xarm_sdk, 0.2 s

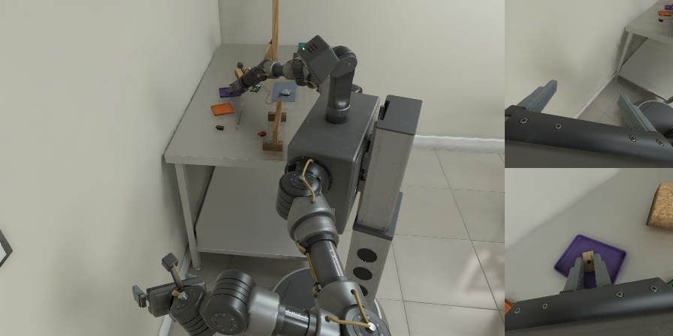R 743 -688 23, 75 -25 -61, -31 -95 0, 19. L 278 566 225, 73 -41 -54, -61 -75 -25, 110. Base. Camera -137 968 976, 33 -71 -62, -91 -41 -2
right.set_servo_cartesian([743.4, -687.9, 23.1, 179.8, -52.6, -17.9])
right.set_gripper_position(145)
left.set_servo_cartesian([278.0, 566.0, 225.0, -155.3, -53.4, -59.2])
left.set_gripper_position(850)
base.move(0.0, 0.0, 0.0)

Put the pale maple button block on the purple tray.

right.set_servo_cartesian([743.6, -687.9, 21.9, 179.4, -52.2, -17.6])
right.set_gripper_position(291)
left.set_servo_cartesian([278.2, 565.9, 225.1, -155.3, -53.4, -59.2])
